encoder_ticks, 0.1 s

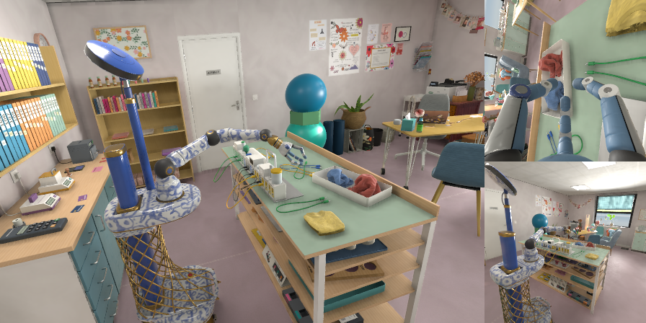R joints -31 72 -81 65 -111 -34 1, 819 -123 1107, 69 -45 -57, -48 31 -82, 28, tips 0 -22 147, 19 11 146, -20 11 146. Torso joints 584. Base. Camera 199 -1395 1660, 20 91 -36, 97 -24 -8
1696,2870,1130,2785,784,1660,2059,28,0,-22,147,19,11,146,-20,11,146,584,0,0,2048

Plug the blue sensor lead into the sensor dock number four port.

1696,2872,1129,2784,783,1659,2061,28,0,-23,147,19,11,146,-19,11,146,584,28,36,2048
